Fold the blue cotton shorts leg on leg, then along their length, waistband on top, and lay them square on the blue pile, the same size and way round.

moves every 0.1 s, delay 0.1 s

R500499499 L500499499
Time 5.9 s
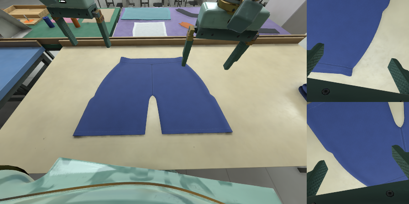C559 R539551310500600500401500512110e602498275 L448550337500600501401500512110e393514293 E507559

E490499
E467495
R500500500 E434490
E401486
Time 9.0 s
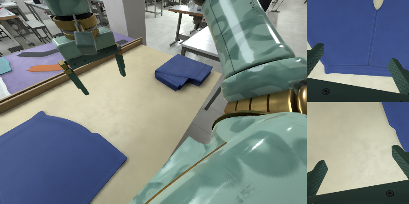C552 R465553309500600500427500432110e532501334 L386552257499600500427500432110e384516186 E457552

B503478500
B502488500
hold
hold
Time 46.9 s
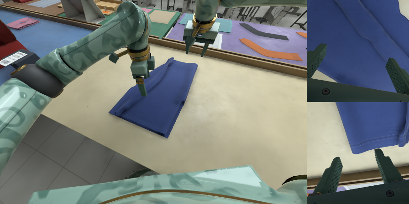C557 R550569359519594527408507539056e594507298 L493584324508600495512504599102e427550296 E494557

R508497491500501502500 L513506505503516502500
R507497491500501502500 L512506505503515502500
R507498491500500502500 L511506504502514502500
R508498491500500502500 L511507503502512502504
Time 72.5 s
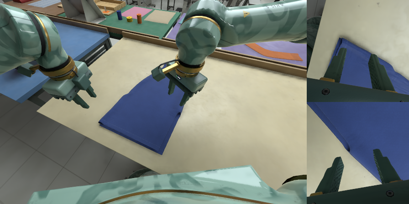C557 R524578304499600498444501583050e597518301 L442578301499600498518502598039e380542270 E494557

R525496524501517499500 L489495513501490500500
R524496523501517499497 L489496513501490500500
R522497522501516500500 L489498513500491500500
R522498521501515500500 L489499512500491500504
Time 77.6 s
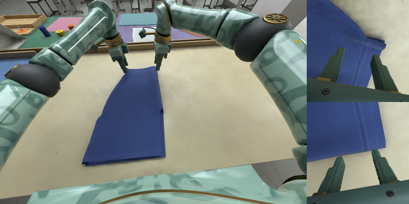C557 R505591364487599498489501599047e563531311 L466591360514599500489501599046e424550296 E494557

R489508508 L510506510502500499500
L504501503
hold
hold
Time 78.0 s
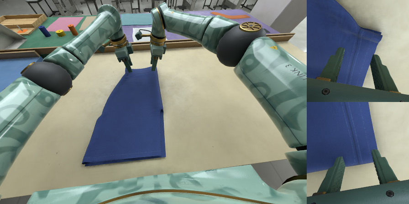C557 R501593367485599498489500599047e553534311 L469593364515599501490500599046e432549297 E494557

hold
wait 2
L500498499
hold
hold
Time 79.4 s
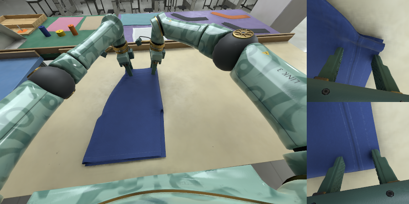C557 R501600367487599498489500599050e552538310 L469600364513599501490500599049e433552297 E494557

R500501499
hold
hold
L500500499
hold
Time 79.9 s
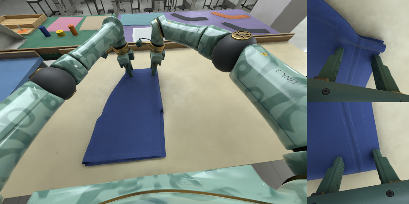C557 R501601367487599498489500599050e552539310 L469601364513599501490500599049e433553297 E494557

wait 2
R500500499
R500501499 L500501500
R499503499 L501503500
R499503500 L501503499
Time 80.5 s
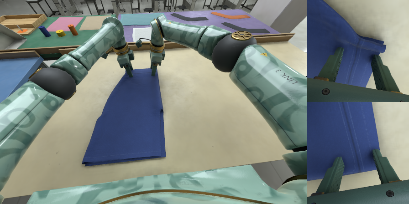C557 R501602367487599498489500599050e552539310 L469602364513599501490500599049e433553296 E494557

R500503499 L500503499
R500503499 L500503499
R500503500 L501503499
R499503499
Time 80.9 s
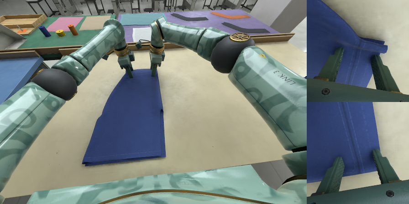C557 R501603367487599498489500599050e551540310 L469603364513599502490500599049e434554296 E494557

R499503499 L501502500
L501503500
hold
R500503500
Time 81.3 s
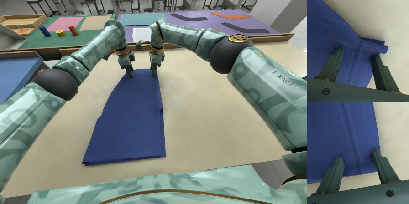C557 R501604367487599499489500599050e551540310 L469604364513599502490499599049e434554297 E494557

L500503499
hold
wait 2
R500503499500500500493 L501503499499500500495
R500503498499500500500 L501503498
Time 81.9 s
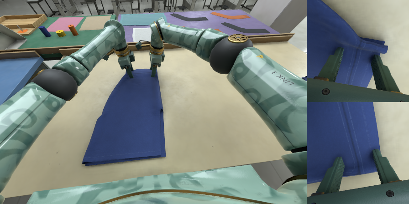C557 R501604367487599498489500599050e551540310 L469604364513599502490499599048e434554297 E494557

R500503497498500500493 L500504497499500500495
R500503497 L500504496
R500503498500500500495 L500503496499500500495
R500503497 L500504496
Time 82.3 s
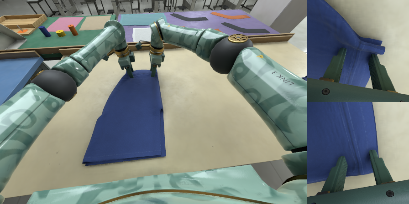C557 R501604366487599497489502599035e551540310 L469604363513599502490499599036e433555296 E494557

R500503497500500500495 L501504497499500500494
R500503497 L501504496
R501504497500500500495 L500504496499500500495
R501504497 L500504496
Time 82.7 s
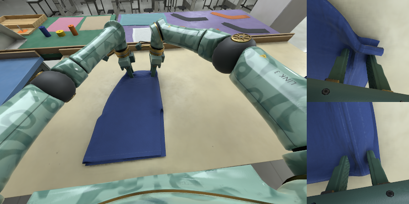C557 R501604365487599497489502599027e553540311 L469604362513599502490499599027e432555296 E494557

R501503497500500500494 L500504496499500500494
R500503497 L500504496
R500504497500500499494 L500504496499500500495
R501504496 L500504496
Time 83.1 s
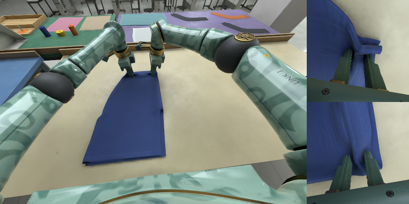C557 R501604364487599498489501599018e555540311 L469603361513599502490499599018e430556296 E494557

R501504496499500500493 L500504496499500500495
R501504497 L500504496
R501504497499500500495 L500505497499499500495
hold
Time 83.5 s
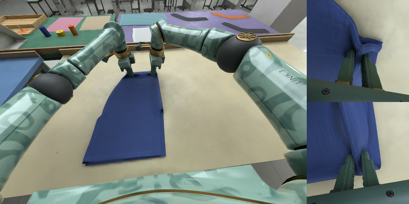C557 R501604363487599497489501599012e556540311 L470603360513599502490499599012e429557295 E494557

L500504499499500500500
hold
hold
R501504499499500499490 L499504499499500500490
hold
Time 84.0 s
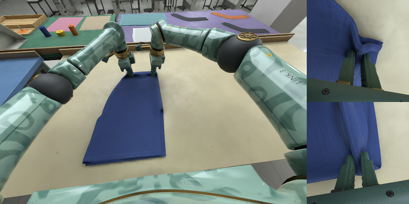C557 R501604363487599497489501599011e556540311 L470603360513599502489499599011e429557295 E494557

hold
R500504499500500500500
hold
hold
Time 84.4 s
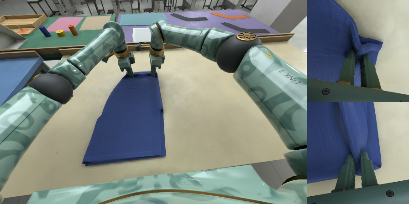C557 R501604363487599497489501599011e556540311 L470603360513599502489500599011e429557295 E494557

L500505499
hold
R501505499 L500504499
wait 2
R501501498500501500500 L499501498
R501497497501501500500 L499497497500500500500
R500492497502501500500 L500493497501500501500
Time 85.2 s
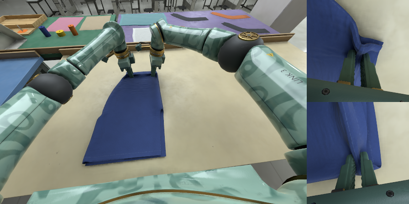C557 R501604362487599498490501599011e557539311 L470603359513599502489500599011e429557295 E494557

R500488496502501500500 L500489496
R501486495502500500500 L500486495502500500500
R501485495503500500500 L500486495502500500500
R501485495503501500500 L500486495502499500500
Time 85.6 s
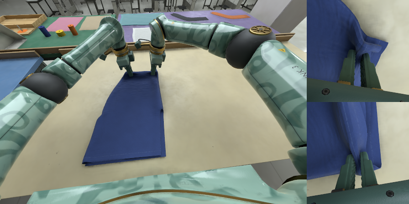C557 R501599361487599501490497599011e560536311 L470598358513599504489497599011e426556295 E494557

R501485495503501500500 L501485494503499501500
R501486494502500500500 L500486494503500501500
R501487494502500500500 L500487495502500500500
R501490495502500500500 L500490495502500500500
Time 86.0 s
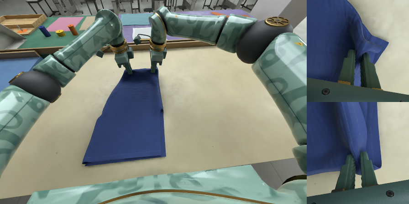C557 R501592358487599506491493599011e565532311 L470592356512599509489493599011e422554294 E494557

R501492496502500501500 L500492495
L500495497501500500500
hold
R500500499
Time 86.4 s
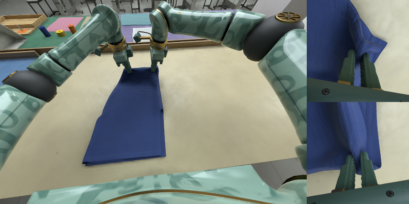C557 R502590357486599508491491599011e568530311 L470589354512599511489491599011e420553294 E494557

hold
hold
R500502501499500499500 L500503501499500500500
R500505503 L500506503498500500500
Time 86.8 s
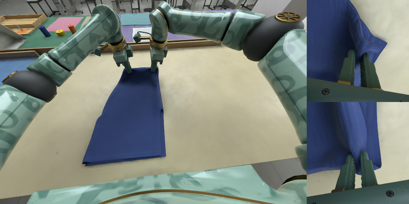C557 R501590357486599508491491599011e568530311 L470589354512599511489491599011e420553294 E494557

R500508505498500500500 L499508504498500500500
R499509505498499500500 L499509504498500500500
R499511504498499499500 L499510504498500499500
R499512504498500499500 L499511505498500499500
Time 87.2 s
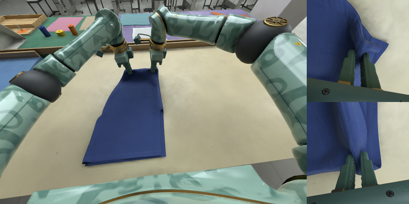C557 R501594359487599504490494599011e564532311 L470593356512599507489495599011e422554294 E494557

R499512504498500500500 L499512505498500500500
R499512504498499500500 L499512504498500500500
R499511503498499500500 L499511502498500500500
R499510502498500500500 L499510502
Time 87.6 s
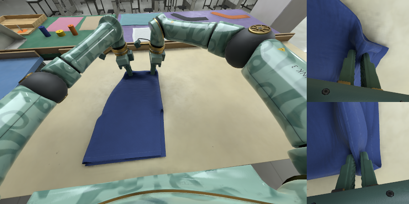C557 R501599361487599501489498599011e560536311 L469599358513599503489498599011e426555295 E494557

R500509501 L499509502499500500500
R500507500499500499500 L499507501
R500503500 L500504500
hold
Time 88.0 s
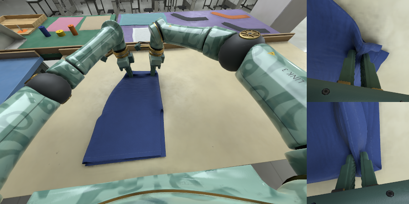C557 R500603362488599498489500599011e556538311 L469603359513599502489500599011e428556295 E494557

hold
R501499500 L500499500
R501498500500500501500 L501498500499501500500
R502497500 L502497500
R503497500 L503497500
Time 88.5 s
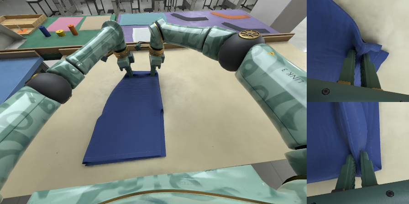C557 R501603362487599498489500599011e557538311 L469602360513599501489501599011e429556295 E494557

R504497500501500500500 L504497500
R504498500 L504498500
R504500500 L504499500
R504501500 L504500500
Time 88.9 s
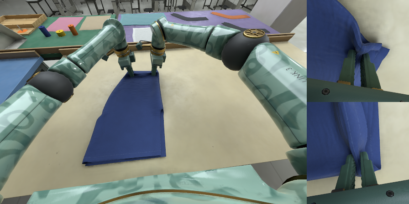C557 R502602362487599499490499599011e559538311 L471602360513599500490501599011e430555296 E494557

R503501500 L503501499
R503501500 L503501499
hold
hold
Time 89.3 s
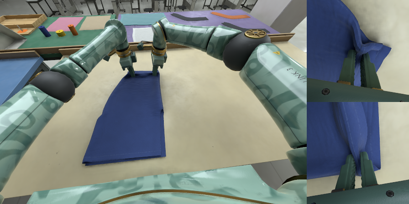C557 R504603363487599499489500599011e560538311 L472602360513599501490501599011e431556296 E494557

hold
L499499500501500500510
L499499502501500500515
L499499503
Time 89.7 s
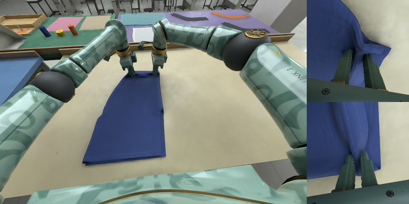C557 R504603363487599499489500599011e560538311 L472602360513599501490500599026e431556296 E494557

L499498504500500499510
L499498505
L500498505501500499510
L500498505500500499500
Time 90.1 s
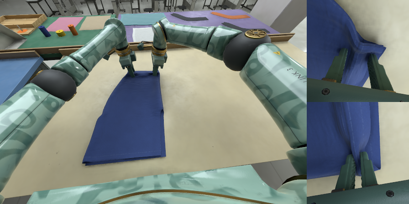C557 R504603363487599499489500599011e560538311 L471602362514599501490500599045e433554296 E494557

L498499506499500499510
L499500506498501499500
L500500505498501499508
L499499504
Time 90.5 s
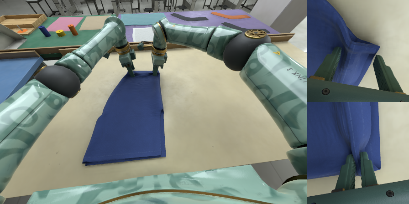C557 R504603363487599499489500599011e560538311 L471602365516599499490503600064e437552297 E494557

L499500504499500499504
L499501503499500499500
L499501502499500499500
L500501501498500499500
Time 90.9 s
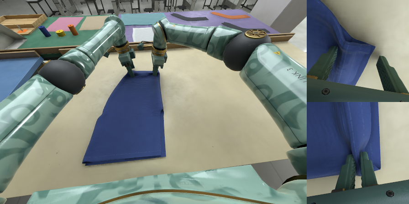C557 R504603363487599499489500599011e560538311 L470602366517598497491505599068e442548298 E494557

L500501500
L500501499
L499500500500500500500
hold
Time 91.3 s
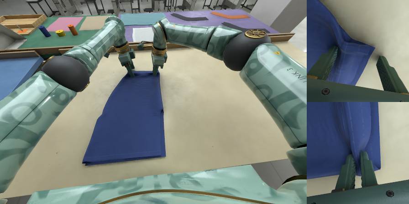C557 R504603363487599499489500599011e560538311 L470603367518598495491507599068e447546298 E494557

L501499499
hold
hold
hold
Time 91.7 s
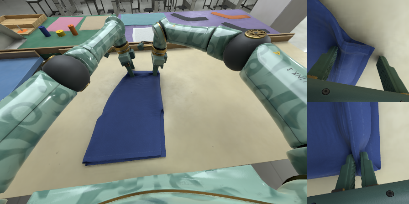C557 R504603363487599499489500599011e560538311 L470603367518598495491507599068e447545298 E494557

hold
L500502499
L501504499
L501504500
L501504499
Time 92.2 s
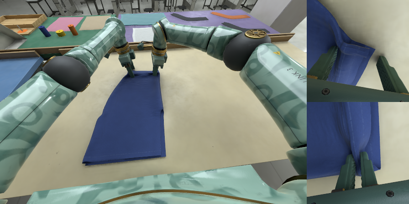C557 R504603363487599499489500599011e560538311 L471604367518598495491507599068e447546298 E494557

L501505499
hold
hold
hold
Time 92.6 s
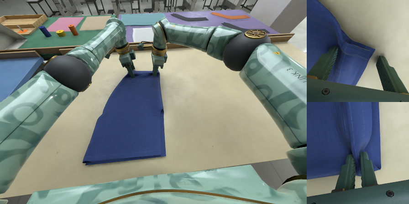C557 R504603363487599499489499599011e560538311 L471604367518598496491506599067e448546298 E494557

hold
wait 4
L501505498499500499495
L501505497
L501504496499501500495
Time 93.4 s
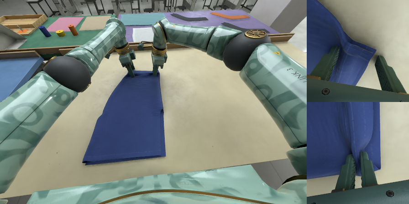C557 R504603363487599499489499599011e560538311 L471604367518598496490506599062e448546298 E494557

L501504495
L502504494499500499494
L501504494
L501504495499500499493
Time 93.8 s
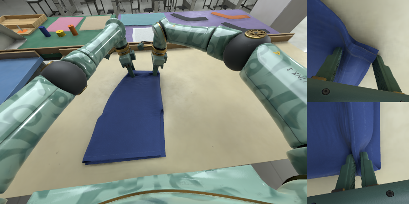C557 R504603363487599499489499599011e560538311 L471604366518598496491506599053e443549298 E494557

L501504495
L500505496499500500496
L500505496498501500500
L500505496498501500494
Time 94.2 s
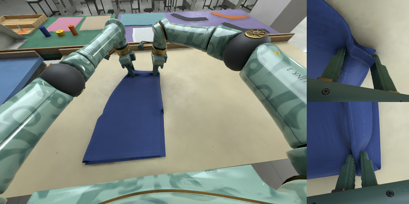C557 R504603363487599499489499599011e560538311 L471604364518598495491507599043e441551298 E494557

L501505495
L501505495499500500494
L500505494498500500500
L500505495498500500495
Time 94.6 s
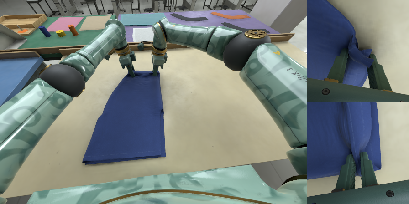C557 R504603363487599499489499599011e560538311 L471604363518598493492508599032e441551298 E494557

L500505496498500500500
L500505496498500499494
L500505495497500499500
L500505496497500500495
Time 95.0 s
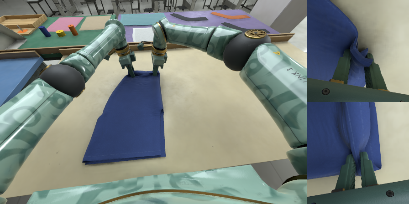C557 R504603363487599499489499599011e560538311 L471604362519598491492511599023e441551298 E494557

L500505495497501500500
L500505496498501500493
L500505496
L500505497499500500495
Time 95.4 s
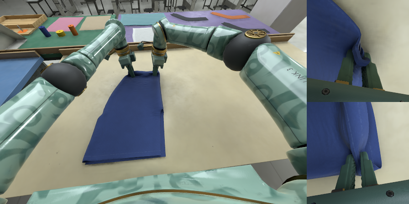C557 R504603363487599499489499599011e560538311 L472604361519597488493514599014e442550298 E494557

hold
hold
hold
L500505499500500500496
hold
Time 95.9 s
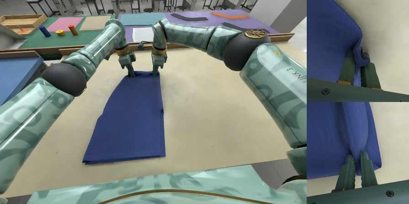C557 R504603363487599499489499599011e560538311 L472604361519597487493514599011e442550298 E494557

L499505499500500500495
L499505499500500500495
L499506500
hold
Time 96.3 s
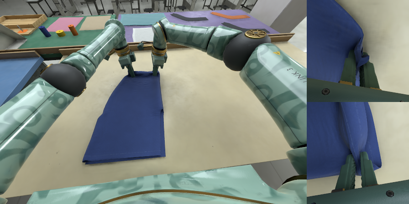C557 R504603363487599499489499599011e560538311 L472604360519597487493514599008e442551298 E494557

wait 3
L499505500
R500500500
hold
hold
R500498500 L499502499501500501500
R499495499 L499499498503499502500
